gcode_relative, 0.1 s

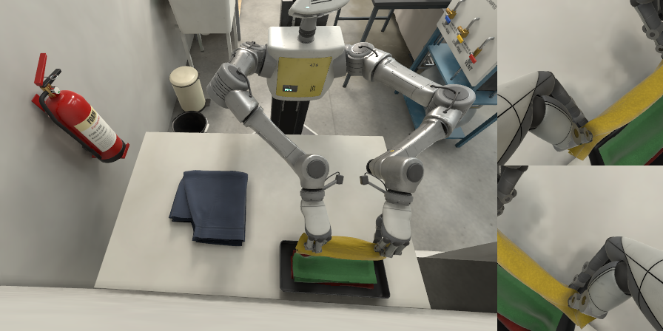R 844 -4 198, 34 0 -94, 93 10 34, 3, tips 16 34 135, 24 53 135, 7 55 136, -11 52 131. L 846 175 199, 35 -1 -94, -93 15 -34, 6, tips 16 -34 136, 18 -55 136, 6 -57 136, -12 -52 132. Base. Camera 984 -165 919, -48 -6 -87, -5 100 -4

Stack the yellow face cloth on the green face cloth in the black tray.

T1 G91 G1 X9.0 Y-0.5 Z-4.5 A-0.2 B-0.6 C-0.2 S0.0
T2 G91 G1 X8.8 Y0.0 Z-4.4 A0.0 B0.0 C0.0 S0.0
